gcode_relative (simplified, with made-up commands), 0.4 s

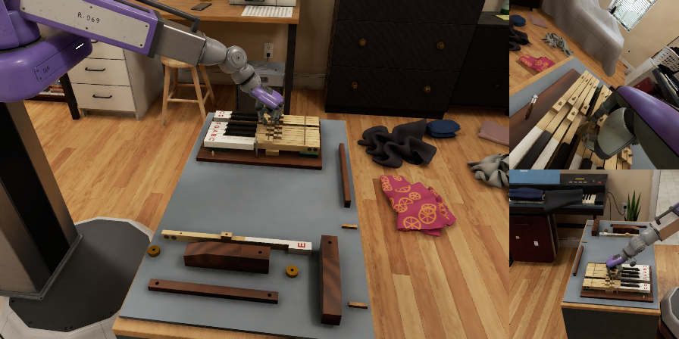R 630 253 72, 1 0 -100, 100 0 1, 4, tips 15 29 122, 16 64 123, 7 33 70, -8 28 64, -17 31 56. Base. Camera 699 -758 663, -9 79 -61, 99 12 0

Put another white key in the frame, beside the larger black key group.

G91 G1 X0.0 Y0.0 Z0.0 A0.0 B0.0 C0.0 S8.3
M100 (thumb) 0.6 -4.9 0.2
M100 (index) -0.5 3.7 0.2
M100 (ring) 0.4 -0.1 2.4
M100 (little) 0.1 0.0 1.9
